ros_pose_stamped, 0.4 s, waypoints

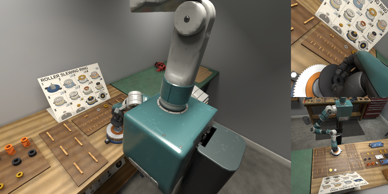R 423 -141 127, 2 0 -100, 100 1 2, 21, tips 15 30 124, 20 66 125, 3 66 125, -13 61 122, -28 62 109. Base. Camera -78 294 757, 49 -66 -57, -75 -65 11
pose: {position: {x: 0.4226, y: -0.1409, z: 0.1270}, orientation: {x: 0.704, y: 0.710, z: 0.005, w: 0.006}}
gripper: {position: 0.0212}
thumb: {thumb_x: 0.0151, thumb_y: 0.0298, thumb_z: 0.1235}
index: {index_x: 0.0204, index_y: 0.0656, index_z: 0.1248}
middle: {middle_x: 0.0028, middle_y: 0.0663, middle_z: 0.1252}
ring: {ring_x: -0.0125, ring_y: 0.0610, ring_z: 0.1219}
little: {little_x: -0.0278, little_y: 0.0621, little_z: 0.1089}
base: {forward: 0.0000, left: 0.0000, turn_left: 0.000}

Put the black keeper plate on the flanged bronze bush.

pose: {position: {x: 0.4131, y: -0.1320, z: 0.1192}, orientation: {x: 0.704, y: 0.710, z: 0.003, w: 0.005}}
gripper: {position: 0.0062}
thumb: {thumb_x: 0.0175, thumb_y: 0.0599, thumb_z: 0.1115}
index: {index_x: 0.0199, index_y: 0.0462, index_z: 0.1179}
middle: {middle_x: 0.0040, middle_y: 0.0538, middle_z: 0.1203}
little: {little_x: -0.0277, little_y: 0.0621, little_z: 0.1089}
